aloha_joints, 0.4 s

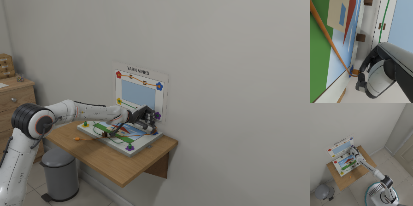R joints -7 24 91 -103 20 32, 865 -12 54, 54 -68 -50, 80 59 7, 0, tips 22 52 154, 26 78 158, 9 62 100, -14 58 88, -31 56 80. Torso joints 237. Base. Camera -66 -666 690, 75 54 -39, 60 -80 4
[-0.127, 0.422, 1.581, -1.794, 0.354, 0.567, 0.00, 0.022, 0.052, 0.154, 0.026, 0.078, 0.158, 0.009, 0.062, 0.100, -0.014, 0.058, 0.088, -0.031, 0.056, 0.080, 0.237, 0.000, 0.000, 0.000]

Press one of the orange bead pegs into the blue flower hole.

[-0.126, 0.430, 1.586, -1.807, 0.354, 0.580, 0.00, 0.025, 0.063, 0.150, 0.028, 0.067, 0.152, 0.009, 0.062, 0.098, -0.014, 0.059, 0.087, -0.030, 0.056, 0.079, 0.237, 0.000, 0.000, 0.000]
